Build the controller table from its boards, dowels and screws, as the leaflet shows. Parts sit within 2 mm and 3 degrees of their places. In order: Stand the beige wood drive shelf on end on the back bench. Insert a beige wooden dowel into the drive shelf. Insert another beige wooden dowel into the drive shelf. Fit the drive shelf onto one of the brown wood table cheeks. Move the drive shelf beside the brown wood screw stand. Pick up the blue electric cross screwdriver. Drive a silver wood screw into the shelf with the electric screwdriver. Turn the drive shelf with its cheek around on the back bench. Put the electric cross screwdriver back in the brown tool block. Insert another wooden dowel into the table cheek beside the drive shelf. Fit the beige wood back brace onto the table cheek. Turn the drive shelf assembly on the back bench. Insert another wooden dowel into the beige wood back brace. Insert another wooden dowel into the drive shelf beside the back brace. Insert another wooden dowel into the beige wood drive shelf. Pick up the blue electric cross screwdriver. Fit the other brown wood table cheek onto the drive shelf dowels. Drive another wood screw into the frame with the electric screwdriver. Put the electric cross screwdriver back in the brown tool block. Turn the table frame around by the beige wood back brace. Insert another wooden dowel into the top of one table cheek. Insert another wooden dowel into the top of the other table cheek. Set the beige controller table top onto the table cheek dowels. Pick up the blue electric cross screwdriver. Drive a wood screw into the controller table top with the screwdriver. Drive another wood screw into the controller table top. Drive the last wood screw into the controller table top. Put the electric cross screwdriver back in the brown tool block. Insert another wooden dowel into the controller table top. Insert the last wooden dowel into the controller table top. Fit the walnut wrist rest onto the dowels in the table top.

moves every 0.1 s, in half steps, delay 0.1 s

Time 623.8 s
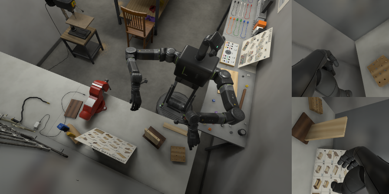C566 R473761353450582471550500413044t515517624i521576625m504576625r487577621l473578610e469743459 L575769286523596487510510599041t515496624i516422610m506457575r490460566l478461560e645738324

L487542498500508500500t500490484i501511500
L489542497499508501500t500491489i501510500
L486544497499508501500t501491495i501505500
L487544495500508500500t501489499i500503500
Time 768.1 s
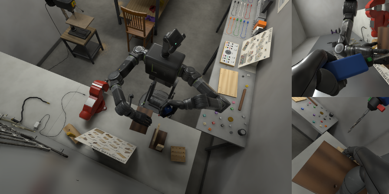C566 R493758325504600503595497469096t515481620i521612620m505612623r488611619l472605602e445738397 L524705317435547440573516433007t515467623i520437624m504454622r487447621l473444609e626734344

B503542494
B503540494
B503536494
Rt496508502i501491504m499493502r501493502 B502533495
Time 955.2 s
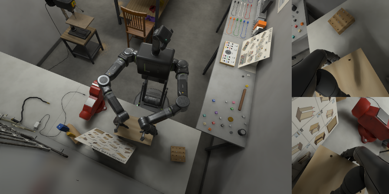C566 R448805325529594482413534535096t515488623i521604625m504607625r488607622l472604602e420744394 L501804308466594501408466520096t516512623i521396625m504394625r487393621l472396602e563744349

R527516496 L476516515
R528518495 L476518515
Lm499518501
Rr499489503 L476514512
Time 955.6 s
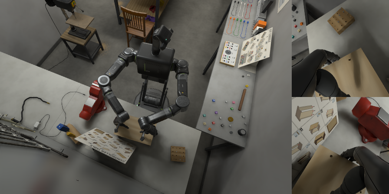C566 R448806325528594482412533535096t515488623i521604625m504606625r488606621l472604602e420745394 L501806308466594501408467521096t516512623i521396625m504394625r488394621l472396602e563745349

Ri498487503
hold
Lm499516502r500511503
hold
Ri499487503 Lm499515502
Rr500489503 Lr500511503
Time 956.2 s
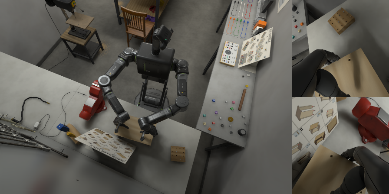C566 R448806325528594482412533535096t515488623i520604625m504606625r487607622l472604602e421745393 L501806308467594501408467520096t516512623i521397625m504395625r487394622l472396602e562745350

Rm499483502
Lr500510502
Ri500487503 Lm500515502
hold
R527510496 Lm500514503
Rr500490502
Rm500484502
hold
hold
Lm499514502r500510502
hold
hold
Lm499514501
hold
Rm499485502
Rr500491503 Lr500509503
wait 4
Rr500491502
Lr499510502
hold
hold
Rm499486502
hold
hold
R523506498r500491502 L480504514m500513502
R516500499 L486498511501500510500
R506496500493498490500r500491501 L491494508r500510502
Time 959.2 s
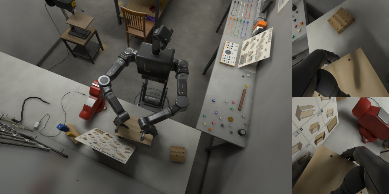C566 R448806325528594482412533535096t515488623i521604625m504606625r488607622l472604602e421745394 L501806308466594501408467520096t516512623i521396625m504394625r487393622l472396602e562745349

R497494506e481494512 L500492506501500510500r500509502e517490500
R493492507r500494501 L507490504e521492499
R490490507m501492501 L510490502i500510502r500506502e518498499
R491490505i500494501m501495501r500500501 L507490502i500507501m500506500r500503501e511498500
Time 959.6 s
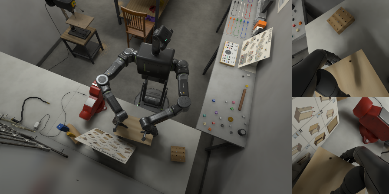C566 R445806326531593480413536534095t515488623i520597626m503599627r487600623l472604602e417744396 L503806308464593501409464521096t516512623i521401626m504399627r487398623l472396602e566744349

Ri500497500m501499500r500506499 Lm500503500r500500501
Rm500502500r500507499 Li500502501m499500500r500495499
Ri501500500m500504499 Li500502500m500498499r500493498
Ri501499500m500507498r500503499 Li500502500m500496499r500494498
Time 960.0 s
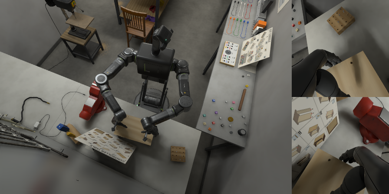C566 R444805326532592480414538533092t515488623i520594627m504597627r487604622l472604602e416743397 L504805308462593501409463520094t516512623i521405627m504402627r487399624l472396602e568743349

Rm500508498 Li500501500m500496500
Ri500499500 Li500501500m500494499
Ri499500500 Li500501500m500495499
hold
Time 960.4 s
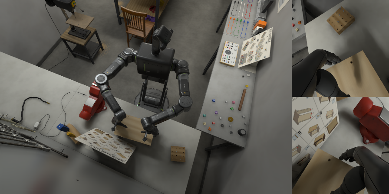C566 R444805326532592479414538534096t515488623i521594627m504605625r487607622l472604602e416743397 L504805308462593501409463520096t516512623i521403626m504397626r487394622l472396602e568743349

hold
Ri500508499
Ri501510498
Ri501508498
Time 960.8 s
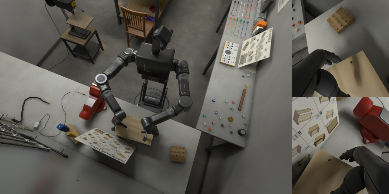C566 R444805326532592479414538534096t515488623i520600626m504606625r487607621l472604602e416743397 L504805308462592501410463520096t516512623i521403626m504394625r487394622l472396602e568743349

Ri500503499 Li499502500
Ri500503499
hold
Li500502501
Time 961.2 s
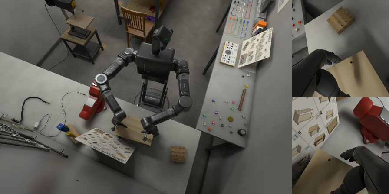C566 R444805326532592479414538534096t515488623i521605624m504606625r487607621l472604602e416743397 L504805308462592501410463520096t516512623i520403626m504394625r487394622l472396602e568743349

hold
Li500504501
Li500503500
hold
L500498503i500502500
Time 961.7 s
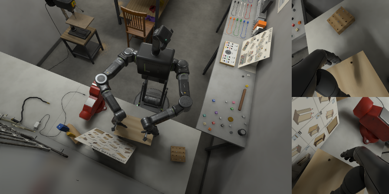C566 R444805326532592479414538534096t515488623i521605624m504606625r487607621l472604602e416743397 L504805308462593501409463520096t516512623i521404626m504394625r487394622l472396602e568743349

hold
Li500502501
hold
Li500504501
Li500503500
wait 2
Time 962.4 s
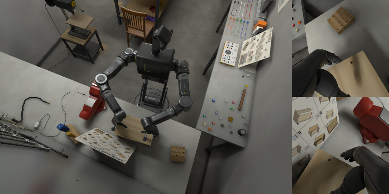C566 R444805326532592479414538534096t515488623i521605624m504606625r487607621l472604602e416743397 L504805308462593501409463520096t516512623i521404626m504394625r487394622l472396602e568743349

Li499503501
Li499504501
hold
Li500502500
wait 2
Li500503501
Li500504501
Li500504501
Li500503500
hold
Li500502500
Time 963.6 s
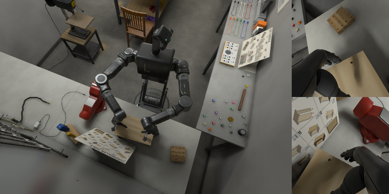C566 R444805326532592479414538534096t515488623i521605624m504606625r487607621l472604602e416743397 L504805308462593501409463520096t516512623i521404626m504394625r487394622l472396602e568743349

Li500504501
hold
hold
Li500503501
hold
hold
L500498503i499502500
hold
Li500501500
Li500501500
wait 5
Li500502500
Li500502500
Li500503501
Li500502501
Li500503501
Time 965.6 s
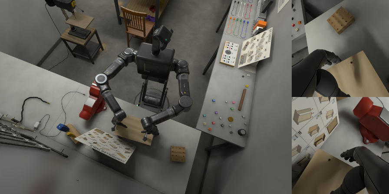C566 R444805326532592479414538534096t515488623i521605624m504606625r487607621l472604602e416743397 L504805308462593501409463520096t516512623i521404626m504394625r487394622l472396602e568743349

hold
Li500502500
hold
Li499501500
Li499502500
hold
Li500502501
hold
R500496503 L500496503i500503501
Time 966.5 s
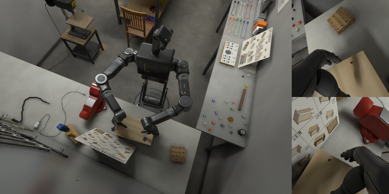C566 R444805326532592479414538534096t515488623i521605624m504606625r487607621l472604602e416744397 L504805308462593501409463520096t516512623i520404627m504394625r487394622l472396602e568743349

R498482504 L503482503i500502500
R497460503 L504462502t499494502i500502501m500502500r500501500l500501500
R496442504501494501500 L507446499499506496500t499489501i500497499m500508500r500507500l500505503
R496434507503486506500 L509440497497514491500t500490501i501494498m500513500r500511500l500508504
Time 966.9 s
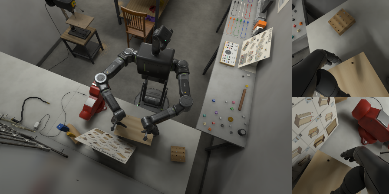C566 R444800326533592480414538533096t515488623i521605624m504606625r487607621l472604602e415742397 L504800308462593501410463521094t515509624i520405627m504395625r487395622l472397603e568742349

R495438510501476510500 L506446497496524487500t500494500m500513500r500511500
R495448513500466511500 L500460497496530484500t500494500i500496499m500505500r500504500l501507503
R493458515503462511500 L497470497495532480500i500503500r500504500
R488462519503462511500e488470517 L497474497495532480500t501481500i500512502m500503500r500503500
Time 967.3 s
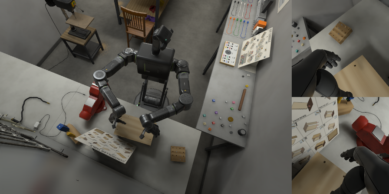C566 R443788328530595487406531516096t515488623i521605624m504606625r487607621l472604602e414736399 L505790307472596505412472538080t515499624i521399625m504408625r487406622l472406607e567736350

R487466524503462511500 L496474496495532480500t500499500i500504500m500502500
R485466528501462513500 L497476494495532480500i500503499
R482468531501462513500 L496478496495532480500i500501499e480478508
R481470535503462511500 L496480496495532480500t500501500i500501500
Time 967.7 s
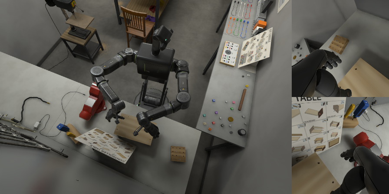C566 R439781333523597495403523490096t515488623i521605624m504606625r487607621l472604602e410730404 L505785305488599507420487558071t515495624i521407625m504410625r487408622l473408608e562732351

R478474538503462511500 L494480494495532480500t500501500i500502500
R476474539501462510500 L493484496493532481500i500502500
R476474542501462510500 L494484494493532481500
R475474543503464511500 L494486494493532479500
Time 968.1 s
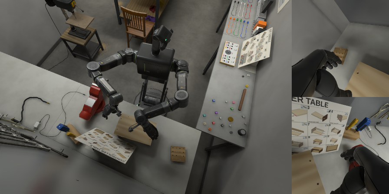C566 R434776341516599502408516463096t515488623i521605624m504606625r487607621l472604602e403727412 L504782304504600504435500576071t515496624i521409625m504410625r487409622l473408608e559728353

R473476547501464513500 L493486493493532479500
R472478549501462513500e466492560 L493488493495532480500
R470476550503462511500 L495488491493530481500
R470476553503462511500 L495490491493530481500e491486505
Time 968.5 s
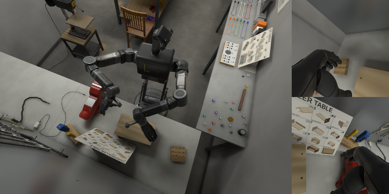C566 R427772351506600506421508440096t515488623i521605624m504606625r487607621l472604602e396726424 L503780301519598497455511589071t515496624i521409625m504410625r487409622l473408608e557726354

R469476554501462510500 L495490491495532480500
R467478556503462511500 L495490491495532480500
R469478557503462511500 L493492490495532480500
R470476559503462511500 L495494489495532480500
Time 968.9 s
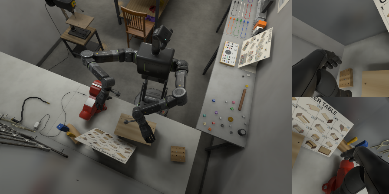C566 R419767362496600508440504420096t515488623i521605624m504606625r487607621l472604602e389727439 L501778299532594488479520596071t515496624i521409625m504410625r487409622l473408608e556724355

R470474559501462510500 L496494490495532480500
R470474559501464510500 L496492490495532480500
R476478550501470510500 L496492490493532479500
R483484538501476507500 L496494487493532479500e501488504
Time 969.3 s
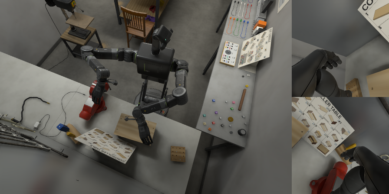C566 R412763374487599506463501407096t515488623i521605624m504606625r487607621l472604602e384732455 L500777296542588476505524597071t515496624i521409625m504410625r487409622l473408608e556722355

R492490521501486504500 L496494487493530481500
L496494487495532480500
L497494489495532480500
R503498500 L496494487495532480500e516510493
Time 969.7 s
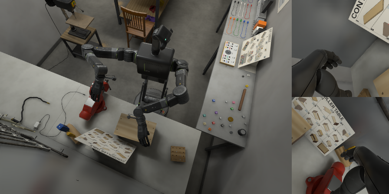C566 R410761377484599505471500404096t515488623i521605624m504606625r487607621l472604602e383735462 L499775293548580462531525592071t515496624i521409625m504410625r487409622l473408608e557720356

L497492489495530480500e519510493
L497492489495530480500
L497490489495532480500
L497492489496532479500
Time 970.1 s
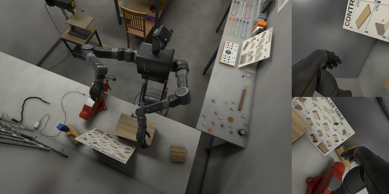C566 R410761377484599505471500404096t515488623i521605624m504606625r487607621l472604602e383735462 L498774289549571449554522581071t515496624i521409625m504410625r487409622l473408608e561721355

L499490490496532479500
L499490490495532480500
L500490489495530480500
L499490490496530479500
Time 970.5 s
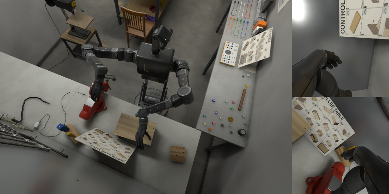C566 R410761377484599505471500404096t515488623i521605624m504606625r487607621l472604602e383735462 L497772286546561436574514566071t515496624i521409625m504410625r487409622l473408608e565720355

L499488493496528482500e513486505
L502490493496524484500
L503492497497514491500
hold
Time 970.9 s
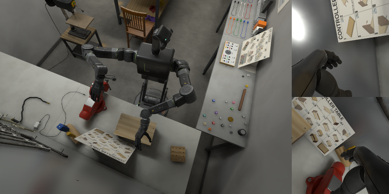C566 R410761377484599505471500404096t515488623i521605624m504606625r487607621l472604602e383735462 L496770284540554426586505550071t515496624i521409625m504410625r487409622l473408608e568717356

hold
L503498500500500500500
hold
hold
R507496502
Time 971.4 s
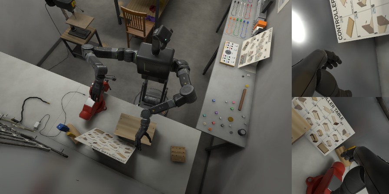C566 R410761377484599505471500404096t515488623i521605624m504606625r487607621l472604602e383735462 L496770284540553426587504550071t515496624i521409625m504410625r487409622l473408608e568717356

hold
hold
hold
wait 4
B501500497
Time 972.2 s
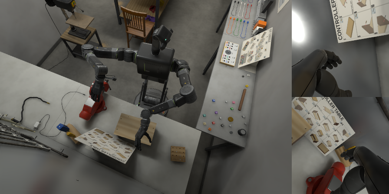C566 R410761377484599505471500404096t515488623i521605624m504606625r487607621l472604602e383735462 L496770284540554426587504550071t515496624i521409625m504410625r487409622l473408608e568717356

B504499489
B507497478
B510496467
B514495458
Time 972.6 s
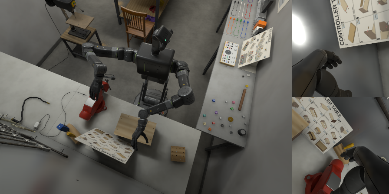C566 R406761381484598506466500406096t515488623i521605624m504606625r487607621l472604602e383735465 L487770283537554424589504546071t515496624i521409625m504410625r487409622l473408608e564717353

B517493449
B519492440
B520491434
B523490428
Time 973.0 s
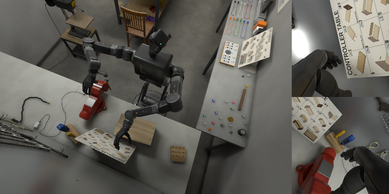C566 R391761394485599509451500413096t515488623i521605624m504606625r487607621l472604602e382735479 L455770284524554419595504531071t515496624i521409625m504410625r487409622l473408608e544717341

B524490425
B524490422
B524490421
B524490423
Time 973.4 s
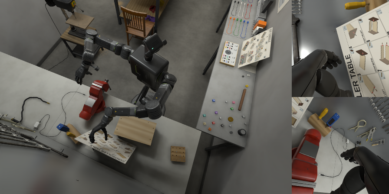C566 R373761416488599512433500426096t515488623i521605624m504606625r487607621l472604602e385735501 L410770295504554416600504508071t515496624i521409625m504410625r487409622l473408608e511717330

B524490426
B523490428
B521491435
B519492441
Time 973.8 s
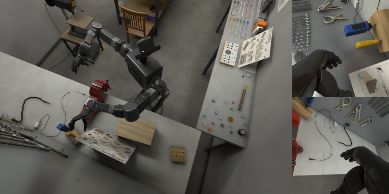C566 R362761441490599514418500443096t515488623i521605624m504606625r487607621l472604602e392735522 L371770315486554417599504486071t515496624i521409625m504410625r487409622l473408608e476717326

B516493449
B513495459
B510496468
B507498479
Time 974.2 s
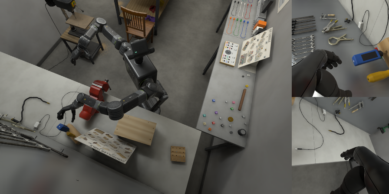C566 R358761459493599515410500456096t515488623i521605624m504606625r487607621l472604602e400735535 L348770332474553420596504471071t515496624i521409625m504410625r487409622l473408608e453717328

B503499490
hold
hold
hold
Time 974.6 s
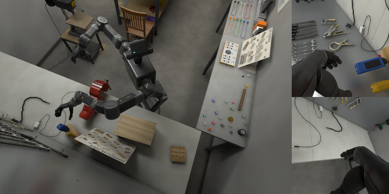C566 R358761462493599516409500458096t515488623i521605624m504606625r487607621l472604602e402735538 L345770335471554421595504469071t515496624i521409625m504410625r487409622l473408608e447717330

hold
hold
hold
hold
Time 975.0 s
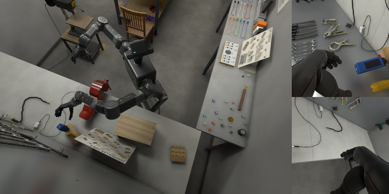C566 R357761462493599516409500458096t515488623i521605624m504606625r487607621l472604602e402735538 L345770335471554421595504469071t515496624i521409625m504410625r487409622l473408608e447717330

hold
hold
hold
hold
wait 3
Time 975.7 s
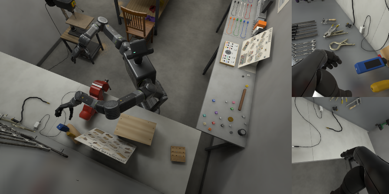C566 R357761462493599516409500458096t515488623i521605624m504606625r487607621l472604602e402735538 L345770335471554421595504469071t515496624i521409625m504410625r487409622l473408608e447717330

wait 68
L494510497
L485522495501502501500
L473542495
L466554491501502501500
L464564485501504501500
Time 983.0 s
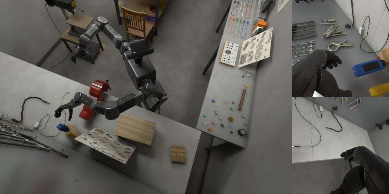C566 R357761462493599516409500458096t515488623i521605624m504606625r487607621l472604602e402735538 L341774335471554421595505468071t515496624i521409625m504410625r487409622l473408608e444721330

L467556482
L476544484e486552500
L485528487
L496512490
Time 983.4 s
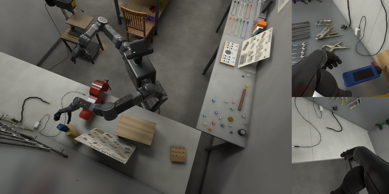C566 R357761462493599516409500458096t515488623i521605624m504606625r487607621l472604602e402735538 L334787332469554422594505467071t515496624i521409625m504410625r487409622l473408608e439732332

L500502497500502500500
hold
hold
hold
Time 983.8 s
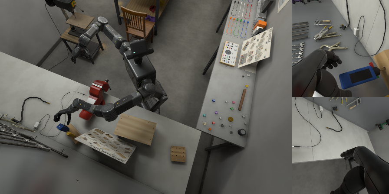C566 R357761462493599516409500458096t515488623i521605624m504606625r487607621l472604602e402735538 L333789331469554422594505466071t515496624i521409625m504410625r487409622l473408608e439735331

hold
L504496499
L504496496
hold
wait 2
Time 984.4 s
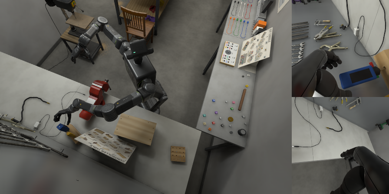C566 R357761462493599516409500458096t515488623i521605624m504606625r487607621l472604602e402735538 L333789331469554422594505466071t515496624i521409625m504410625r487409622l473408608e439734331

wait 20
L497506489503498500500
L491514479504496499500
L485524464
L483530456
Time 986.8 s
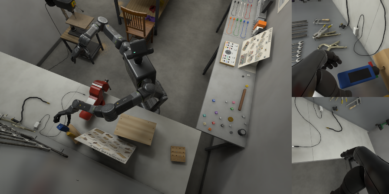C566 R357761462493599516409500458096t515488623i521605624m504606625r487607621l472604602e402735538 L332790328470556422594505467071t515496624i521409625m504410625r487409622l473408608e438736332

L486534450
L487530454e497544494
L490522463
L494516473
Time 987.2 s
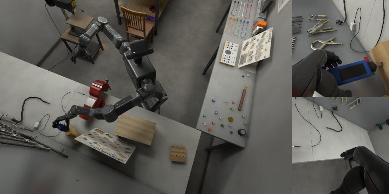C566 R357761462493599516409500458096t515488623i521605624m504606625r487607621l472604602e402735538 L328797319471556423595505468071t515496624i521409625m504410625r487409622l473408608e437744331

L496510482
R503498500 L498508486
L499504490
hold
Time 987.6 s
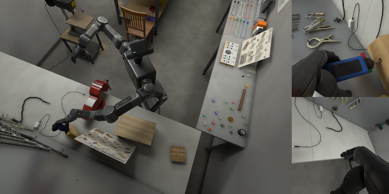C566 R357761462493599516409500458096t515488623i521605624m504606625r487607621l472604602e402735538 L326801315471556423594505468071t515496624i521409625m504410625r487409622l473408608e437747332

hold
Lt500497500i500503500m500503500r500502500l500506501
Lt500495500i500505500m500505500r500504500l500508501
Lt500495500i500505500m500505500l500507501
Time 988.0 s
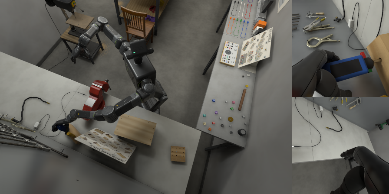C566 R357761462493599516409500458096t515488623i521605624m504606625r487607621l472604602e402735538 L326801314470556423594505468068t515495624i521411625m504411625r487410622l473412609e437748332

Lt500495500i500505500m500505500r500504500l500505500
Lt500495500i500505500m500505500r500504500l500505500
Lt500495500i500505500m500505500r500504500l500504500
Lt500496500i500505500m500505500r500505500l500505500
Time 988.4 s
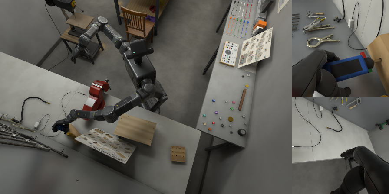C566 R357761462493599516409500458096t515488623i521605624m504606625r487607621l472604602e402735538 L326801314470556423594505468055t515488624i521418625m504418625r487415622l473420609e436748332

Lt500496500i500505500m500505500r500505500l500505500
Lt500496500i500505500m500505500r500505500l500505500
Lt500496500i500505500m500505500r500505500l500505500
Lt500496500i500505500m500505500r500505500l500505500
